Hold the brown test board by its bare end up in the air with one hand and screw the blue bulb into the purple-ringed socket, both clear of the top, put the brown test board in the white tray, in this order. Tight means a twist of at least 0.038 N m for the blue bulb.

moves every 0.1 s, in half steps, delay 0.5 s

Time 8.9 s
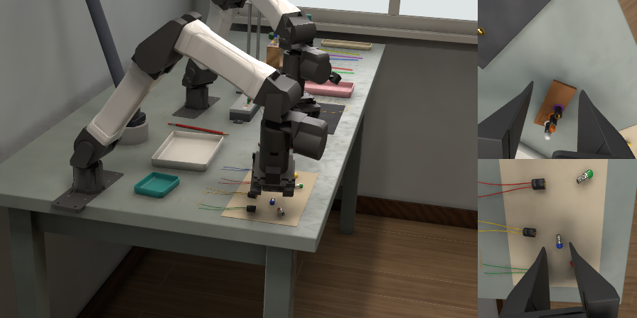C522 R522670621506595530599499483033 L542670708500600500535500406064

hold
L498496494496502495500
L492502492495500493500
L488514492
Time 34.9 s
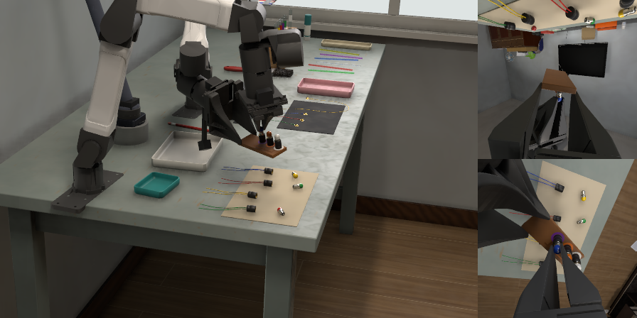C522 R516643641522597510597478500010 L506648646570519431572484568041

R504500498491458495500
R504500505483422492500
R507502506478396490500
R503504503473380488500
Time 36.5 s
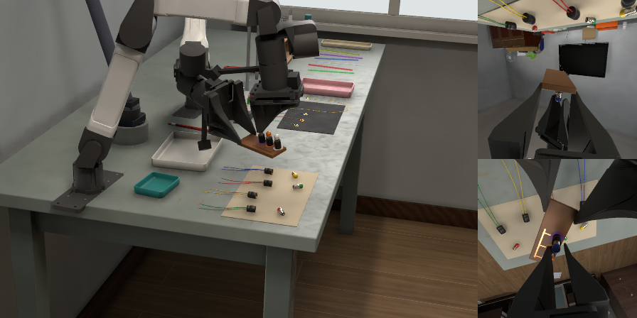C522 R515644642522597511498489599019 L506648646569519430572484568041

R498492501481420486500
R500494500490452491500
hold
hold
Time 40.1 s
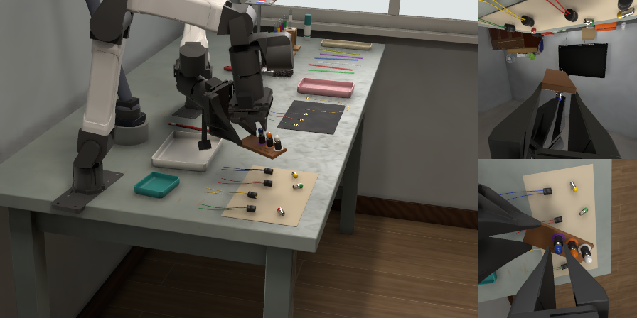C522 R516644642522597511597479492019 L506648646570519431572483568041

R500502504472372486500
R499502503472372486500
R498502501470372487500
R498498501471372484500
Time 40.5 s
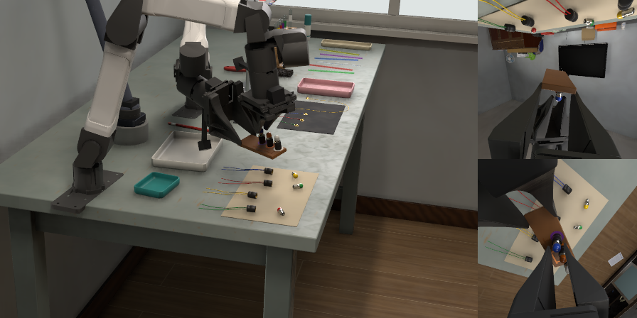C522 R516644642522597511568476570019 L506648646570519431572483568041

R496494502471372482500
R496494502470372480500
R494492501470376480500
R496492502476394484500
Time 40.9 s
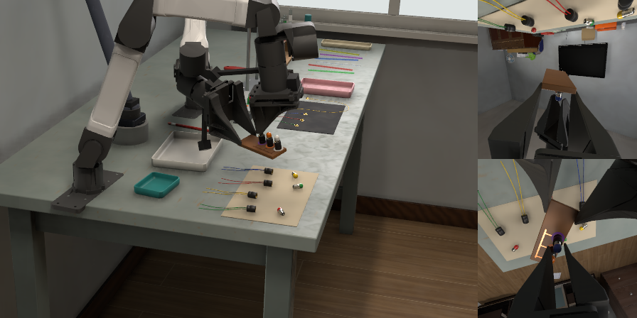C522 R515644642522597512499488599019 L506648646570519431572483568041

R501492502481420486500
R503494501490454491500
R500496500495478493500
hold
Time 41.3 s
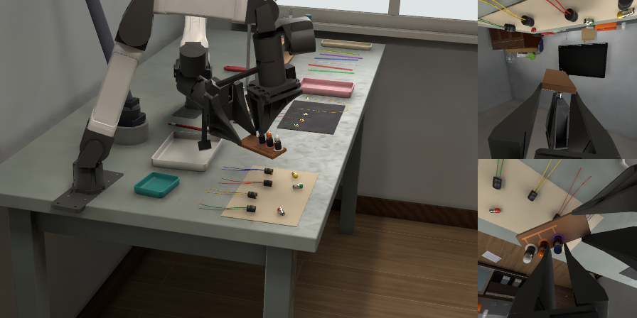C522 R515644642522597513431506572019 L506648646570519431572483568041

R499496503498496496500
R502496504499500498490
R506502504504512500500
R512510503511530504500
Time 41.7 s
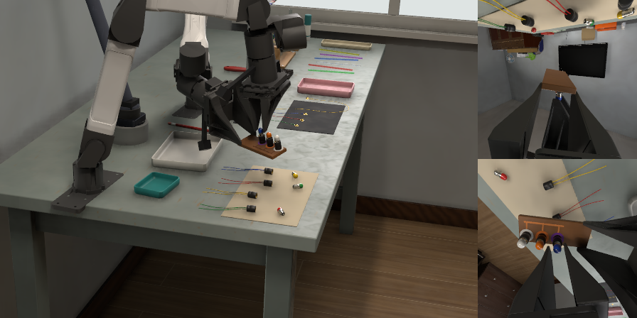C522 R515644642522597513415512552019 L506648646570519431572483568041

R511510504517564510500
R508510508526594515500
R507510506529614518500
R507510506532622519500
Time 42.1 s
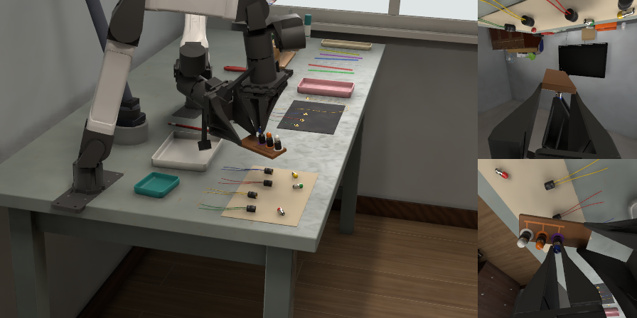C522 R515644642522597513416513552010 L506648646570519431572483568041

R507512506531624522500
R504514505531626522500 L497486488493502499500
R504506505531624517500
R504498505532624514500
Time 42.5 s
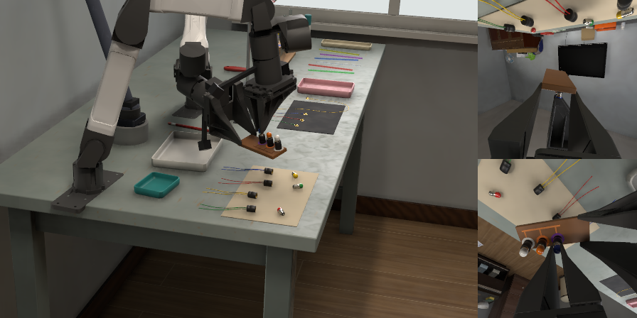C522 R515645642522597513456498590010 L506648647570519431572483568041

R505496502532624513500
R505496502532624513500
R504496500532624514500
R504496500532624514500
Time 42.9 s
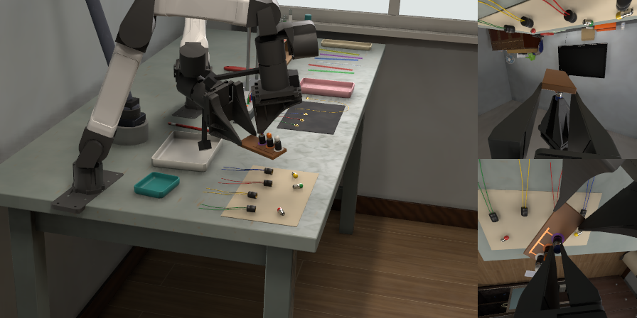C522 R516645642522597513529481594010 L506648647570520431572483568041

R504496500532624514500
R503496501530622513500
R503498503530614513500
R502498504526602510500
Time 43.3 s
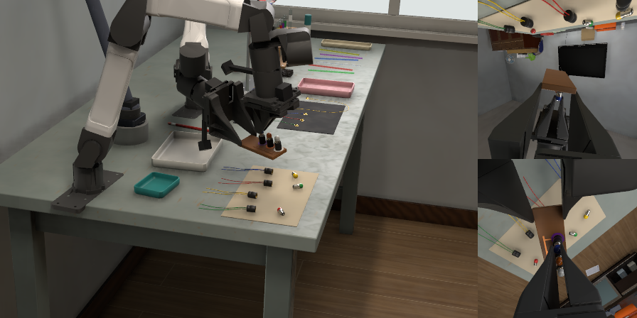C522 R516644642523597513585474545010 L506648647570520431572483568041

R501500502518570507500 L496486486
R501500502510532502509
R504504500499490498500
R504506500491458495500
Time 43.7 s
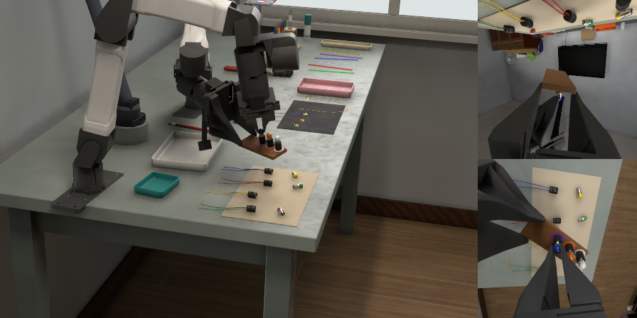C522 R516644642523597512596479483010 L506648647570520431571483568041

R506506504483422492500
R508502508477396488500
R506502504474380485500
R503502501471376484500
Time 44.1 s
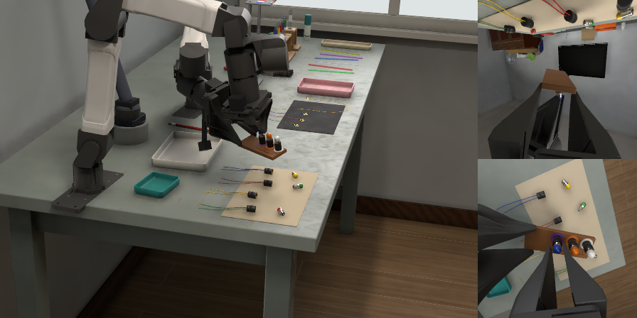C522 R516644641523597512589485457019 L506648646570519431572483568041

R501504502471372484500
R500504504472372486500
R499504503472372486500
R499504503471372484500
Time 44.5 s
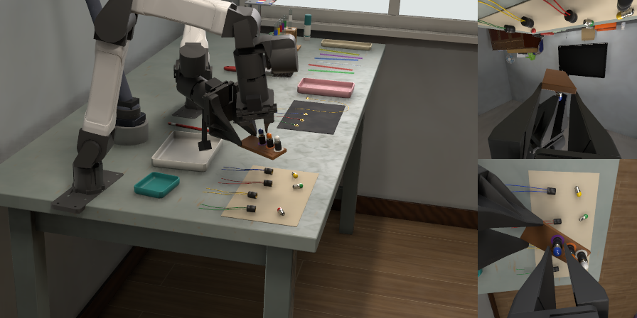C522 R516645642522597512595476520019 L506648646570519431572483568041

R499504503471374484500
R499502503471374484500
R499498503471374482500
R496494502470374480500
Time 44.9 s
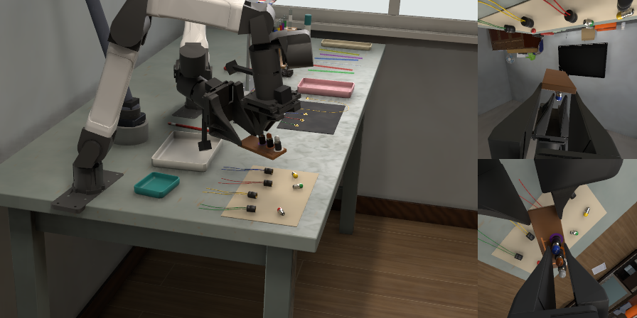C522 R516645643522597513552477582019 L506648646570519431572483568041

R496492502470372480500
R494492501470376480500
R496492502475396482500
R498492501481420486500
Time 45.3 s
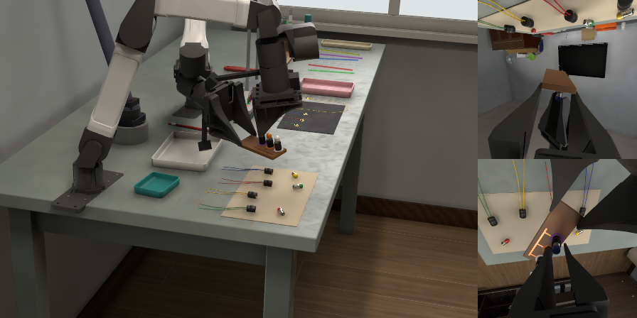C522 R516646643522596514479491597019 L506648646570519431572483568041

R501494502489452490500
hold
hold
hold
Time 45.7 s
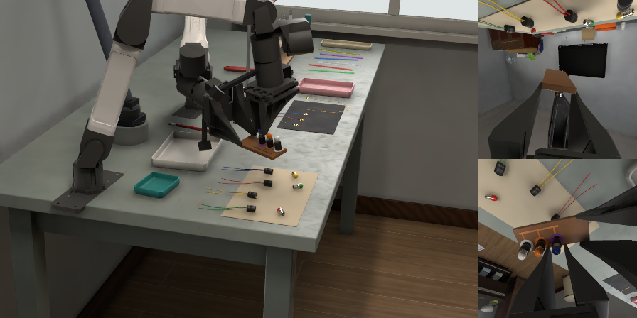C522 R515645643522597514426507567019 L506648646570519431572483568041

R504500500503512501490
R506506499509530505500
R507506501516564511500
R506506504524594516500
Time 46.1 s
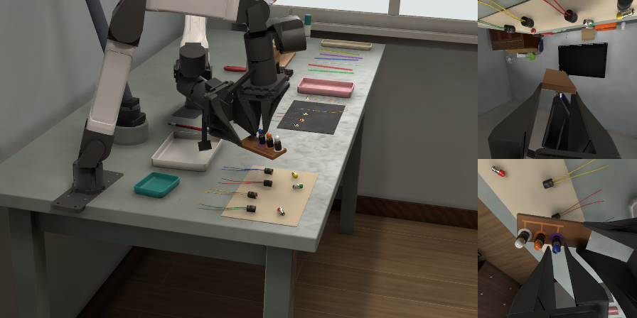C522 R515645643522596514415512551019 L506648646570519431572483568041

R506504504529614518500
R506504504530622520500
R503508503531626522500
R503510503531626522500
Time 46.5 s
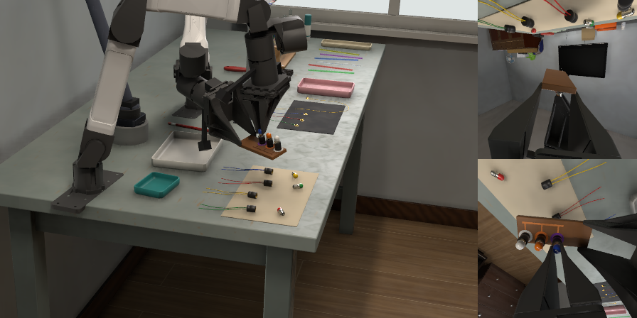C522 R516645642522597514424509564010 L506648646570519431572483568041

R503502503532626519500
R503494503532624514500
R502494504532624514500
R501494502532624514500
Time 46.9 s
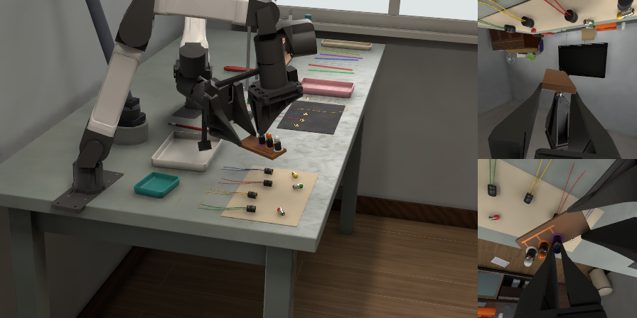C522 R516646642522597514492488599010 L506648646570520431572483567041

R501494502532624514500
R502494504532624514500
R502494504532624514500
R502494504532622514500
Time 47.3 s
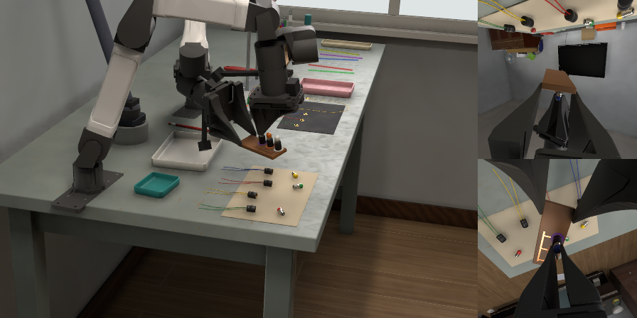C522 R516645642523596513554476581010 L506648646570519431572483568041

R502494506530616513500
R501496508526600510500
R502496506518568507500
R502496506510532502509
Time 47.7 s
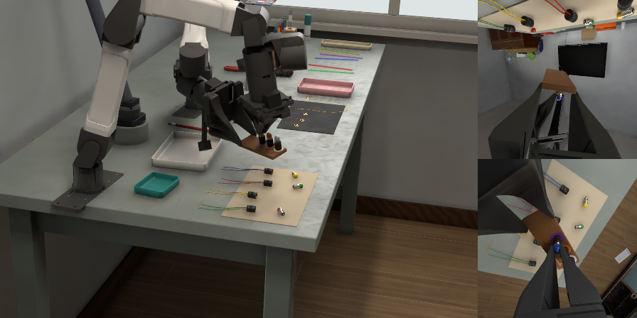C522 R516645641523597512597476509010 L506648646570519431571483568041

R505500502501490497500
R504502500493458494500
R506502504484422489500
R509502507478396485500
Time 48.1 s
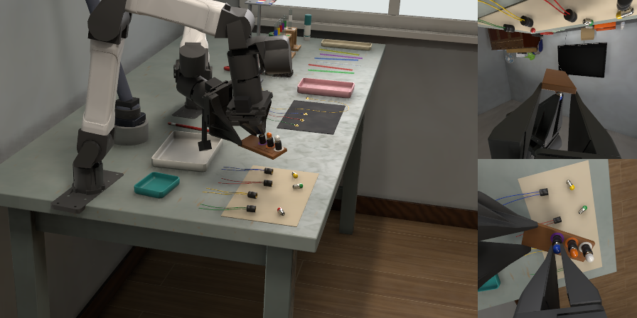C522 R516645641522597512589486456010 L506648646570519431571483568041

R506502504473380483500
R503504501471376484500
R499504503471372484500
R500504504471372484500
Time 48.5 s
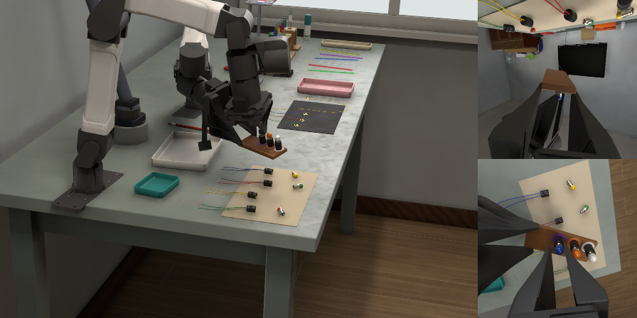C522 R516645642522597513595482475019 L506648646570519431571483568041

R500504504471372484500
R500504504471372484500
R500504504470372485500
R501504502470372485500
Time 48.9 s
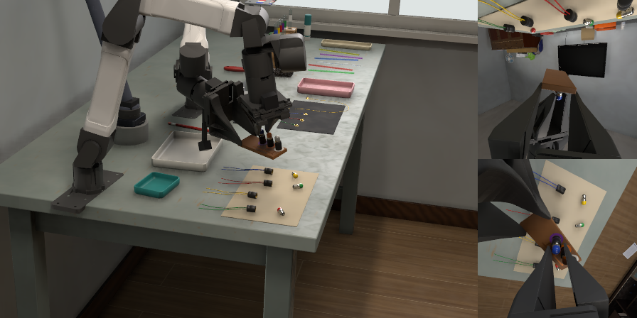C522 R517645642523597513585474546019 L506648646570519431571483568041

R499498503471374482500
R499494503470372480500
R499492503472372480500
R496490502472376480500
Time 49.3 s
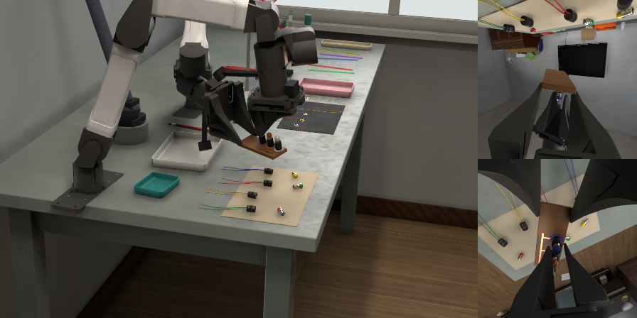C522 R516646643523596514517482597019 L506648646570519431571483568041

R496490500475396482500
R497490499480422485500
R498494501489452490500
hold
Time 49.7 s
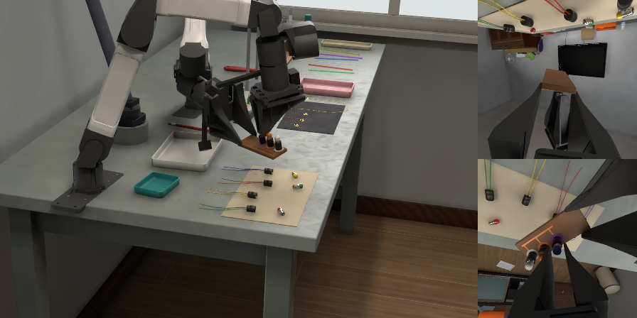C522 R516646643522596514453498588019 L506648646570519431571483568041

hold
R501496502498496496500
hold
R501496502499500498490
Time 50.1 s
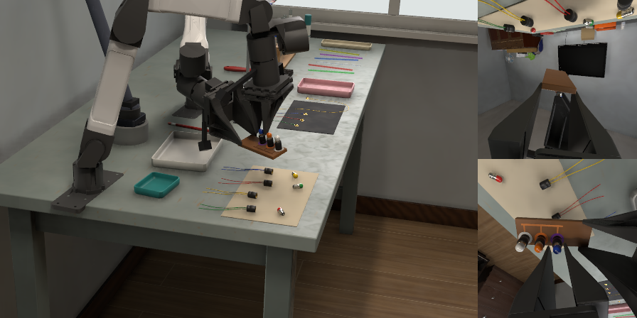C522 R516645643522596514416511553019 L506648646570519431571483568041

R503500501503512501500
R504504500507532506500
R505504502516564511500
R506504504524594516500
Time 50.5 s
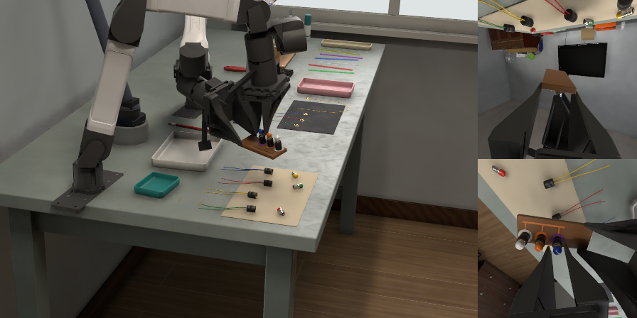C522 R516645643522596514415512550018 L506648646570519431571483568041

R507502506529614518500
R507502506529624518500
R504506505530626520500
R502508504530624520500
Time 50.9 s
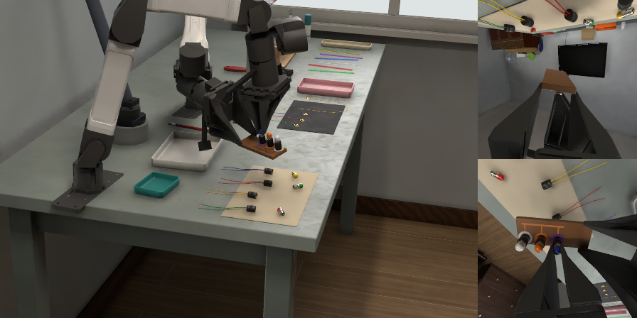C522 R516646642522597514424508564010 L506648646570519431571483568041

R502500504531624517500
R504494505532624514500
R503492503532624514500
R503492503532624513500
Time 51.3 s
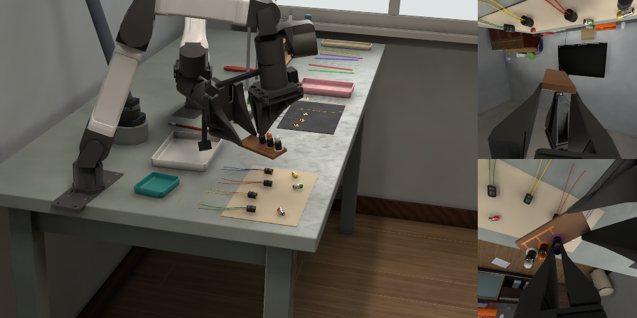C522 R516646642522597513483491598010 L506648646570519431572483568041

R505492502532624514500
R503490503532624513500
R503490503533624512500
R503490503532622513500
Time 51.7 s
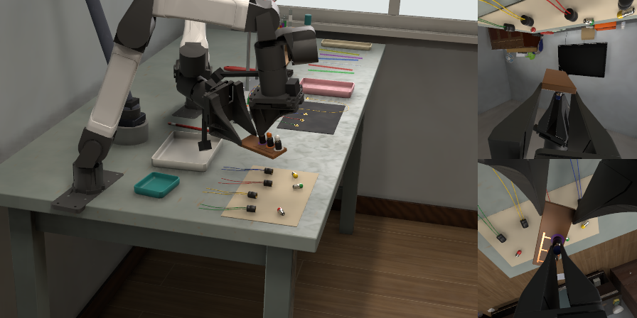C522 R516646642523597513554477581010 L506648646570519431571483568041

R502490506531614511500
R501492508526600510500
R502492504519568505500
R502494506511530500509
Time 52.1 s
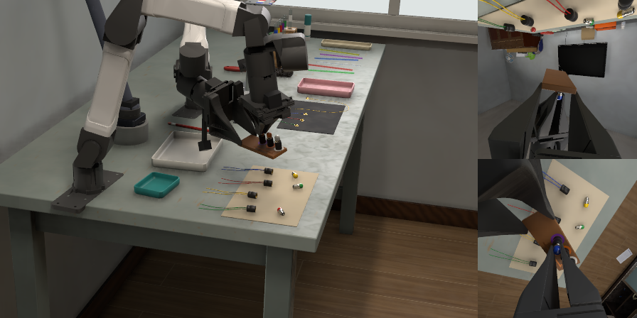C522 R516645641523597512595476518010 L506648646570519431571483568041

R503496503500490496500
R505500502493458494500
R507500506484422489500
R509500507477396486500
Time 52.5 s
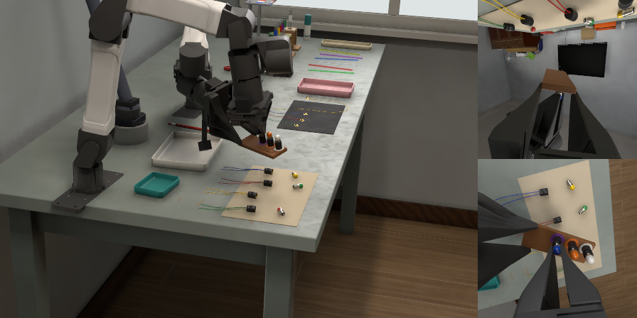C522 R516645641522597512589485456011 L506648646570519431571483568041

R506502504474380485500
R503504501470376487500
R501504502470372485500
R500504504471372484500
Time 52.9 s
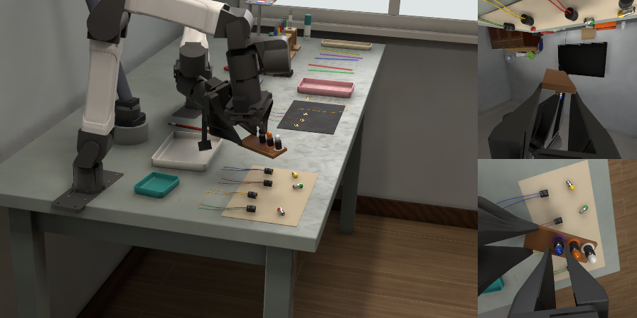C522 R516645642522597513595481475019 L506648646570519431571483568041

R500504504471372484500
R500504504471374484500
R499504503470374485500
R499502503470374485500
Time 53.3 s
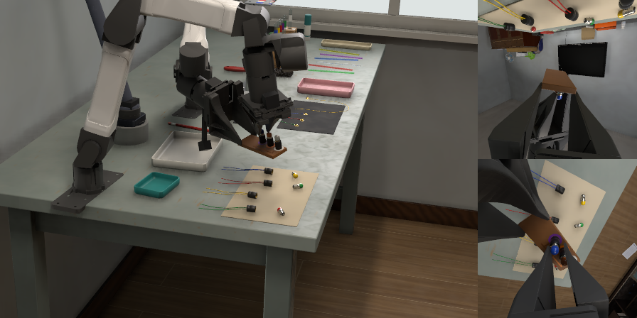C522 R517645642523597512584474547019 L506648646570519431571483568041

R499498503471372482500
R496494502470372480500
R496494502470372480500
R494494501472378480500
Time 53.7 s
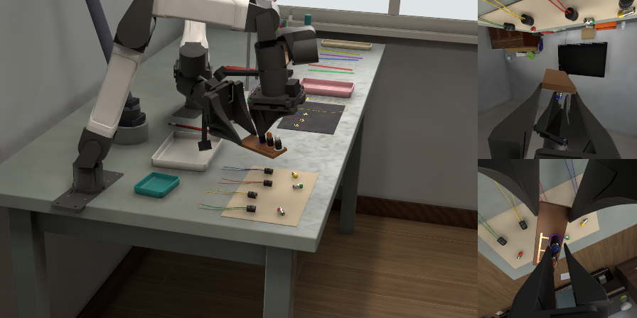C522 R517646643523596513517483597019 L506648646570519431571483568041

R496492502475396482500
R500492500480420485500
R501492502489452490500
R501496502495476493500
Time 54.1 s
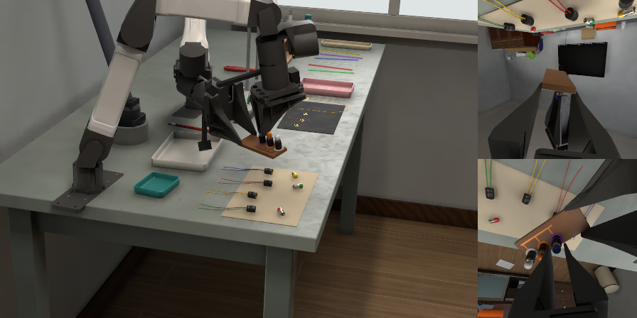C522 R516646643523596514452499588019 L506648646570519431571483568041

R501496502
hold
R499496503499500498489
R501498497501510502500
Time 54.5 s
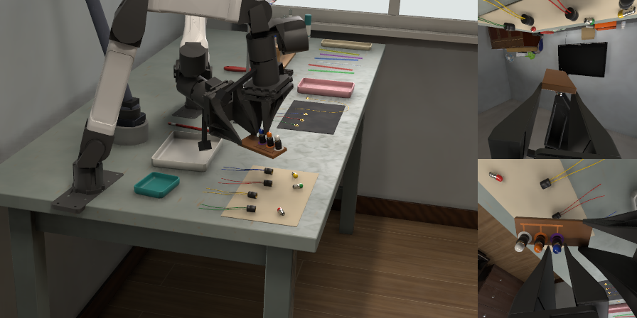C522 R516645643523596514416512553019 L506648646570519431571483568041

R504502494502524506500
R504502498510550509500
R503502503518570512500
R504502505517568510500
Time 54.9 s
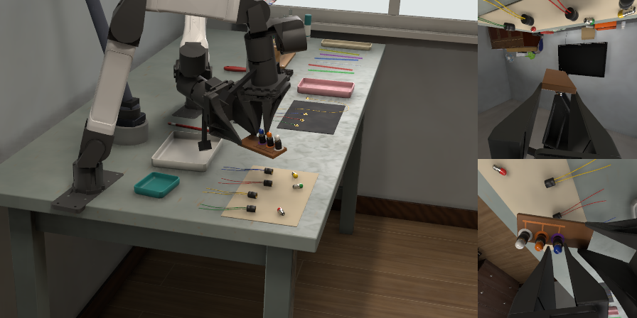C522 R516645643522596514415512551010 L506648646570519431572483568041

R503502503515554509500
R503500503511540506500
R503500503509534507500
R503500503509532507500
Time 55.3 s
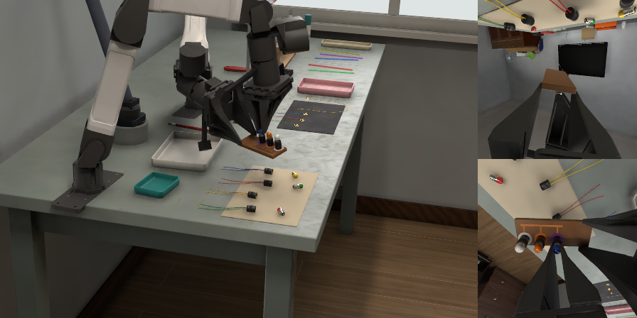C522 R516645642522597514432505573010 L506648646570519431572484568041

R503500503509532505500
R503500503509532505500
R503500503509534505500
R504500505511534504500
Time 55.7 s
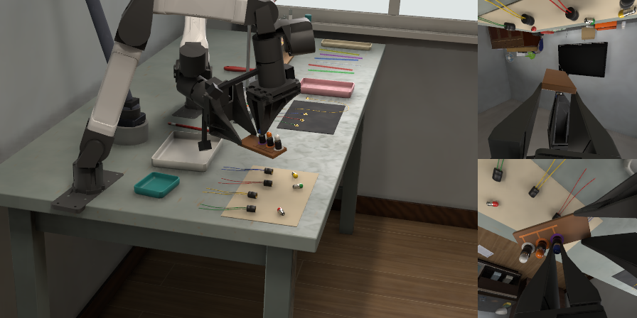C522 R516646642522597513450499587010 L506648646570519431572484568041

R504500505511532504500
R504500505511532506500
R503502503511536506500
R502504504515554509500
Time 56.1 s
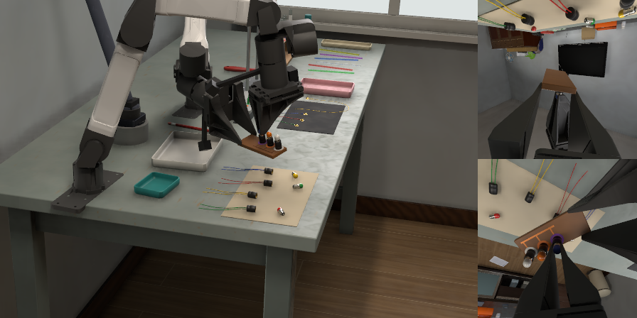C522 R516646642522597513467495594010 L506648646570519431572484568041

R500506504518570512500
R500504504517568510500
R500504504515554509500
R500500504513540505500
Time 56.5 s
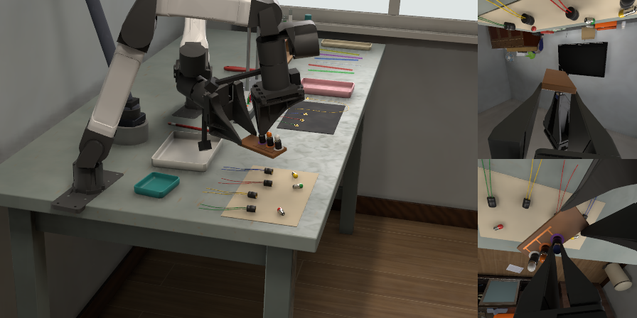C522 R516645642522597513489489599010 L506648646570518431572484568041

R500498504512534502500
R500494504512532502500
R500492504512536502500
R500492504515554504500
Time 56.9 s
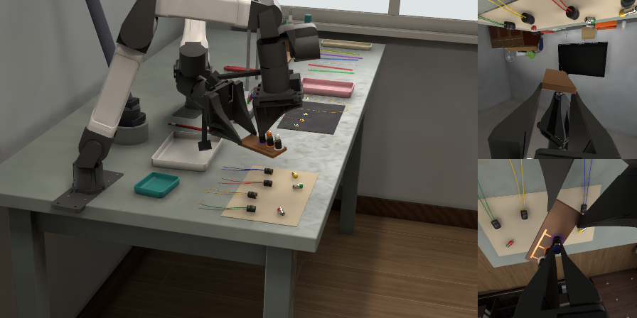C522 R516645642522597512523483596010 L506648646570518431571484568041

R500492504519570505500
R500492504519566505500
R500492504517552504500
R500492504512540503500
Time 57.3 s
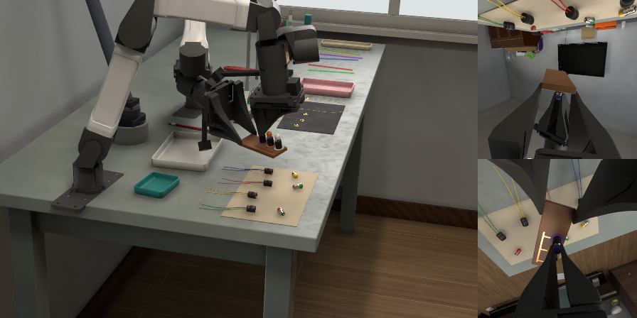C522 R517645642523597512541479589010 L506648646570518431571484568041

R500492504512534502500
R500492504512532502500
R501492506512536502500
R501490506515554504500
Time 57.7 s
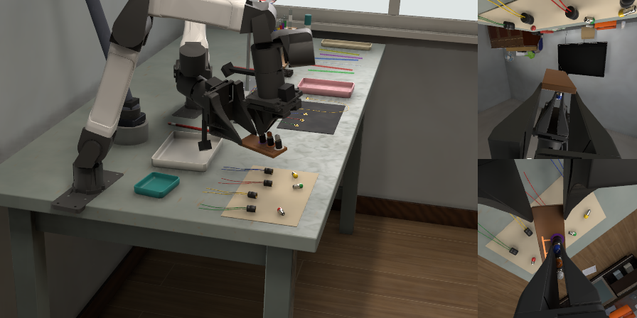C522 R517645641523597512571475566010 L506648646570518431571484568041

R501490506520574507500
R500490504523588508500
R500490504525588507500
R500490504519568505500
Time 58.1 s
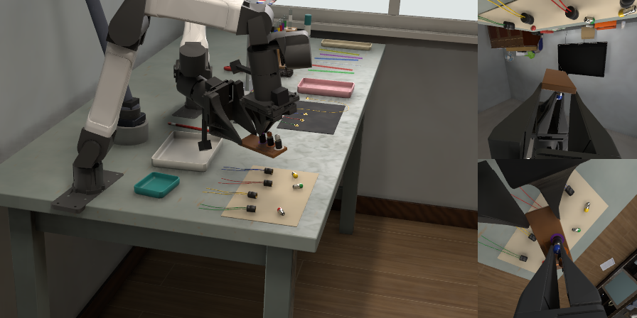C522 R517645641523597512583474550010 L506648646570518431571484568041

R501490506514544503500
R500490504511528500500
R502490504508522499500
R501490506508520499500
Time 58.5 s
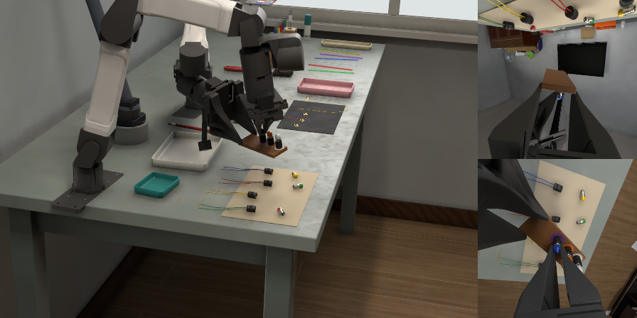C522 R517645641523597511597477504010 L506648646570518431571484568041

R500490504508518499500
R501492506506514498500
R501492506
hold
